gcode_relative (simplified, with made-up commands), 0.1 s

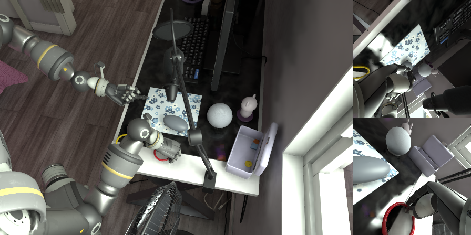R 599 -107 12, 0 0 -100, 74 -67 0, 0, tips 13 32 105, 19 46 106, 4 44 105, -10 38 102, -23 40 92. L 601 102 153, 66 -64 39, -26 30 92, 0, tips 28 -66 79, 24 -92 102, 4 -34 54, -8 -32 49, -19 -31 46. Camera 382 -459 957, 29 42 -86, 83 -56 0

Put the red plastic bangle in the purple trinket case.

T1 G91 G1 X-0.3 Y-0.1 Z5.1 A0.0 B0.0 C0.0 S0.4
